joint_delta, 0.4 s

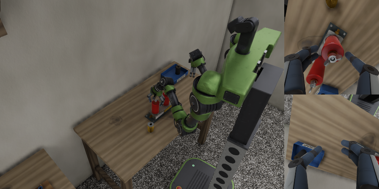R joints 22 0 128 -29 -98 -144, 415 -411 1052, 0 0 -100, -35 94 0, 50, tips 0 -34 146, 12 33 147, -12 33 147. L joints -37 14 96 -31 -84 -132, 520 -37 974, 0 0 -100, 97 26 0, 68, tips 0 44 146, 12 -41 146, -12 -42 146. Torso joints 728. Base. Camera -148 1029 2304, 42 -57 -70, -81 -58 -2

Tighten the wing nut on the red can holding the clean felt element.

R500500500500500500501t500500500i500500500m500501500 L446492549479439521531t500516500i500484500m500484500 B500500500
